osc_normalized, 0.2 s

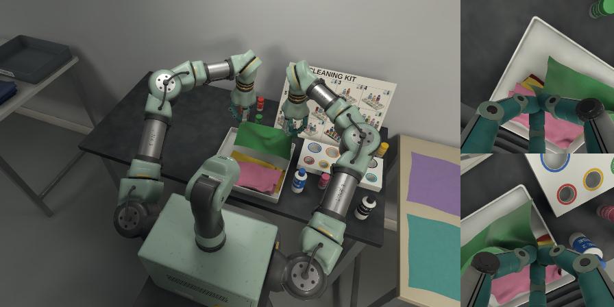R 572 -94 178, 0 -7 -100, -86 -50 4, 1, tips 0 -8 145, 5 5 144, -9 6 144. L 571 108 179, 0 7 -100, 87 -50 -3, 0, tips 0 8 144, 2 -3 143, -9 -6 144. Base. Camera -223 -133 946, 61 22 -76, 34 -94 0

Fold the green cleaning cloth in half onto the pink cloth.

[-0.002, 0.001, 0.001, 0.000, 0.000, 0.000, 1.00, 0.000, 0.000, 0.000, 0.000, 0.000, 0.000, 0.000, 0.000, 0.000, -0.002, 0.001, 0.001, 0.000, 0.000, 0.000, 1.00, 0.000, 0.000, 0.000, 0.000, 0.000, 0.000, 0.000, 0.000, 0.000, 0.001, 0.003, 0.001]
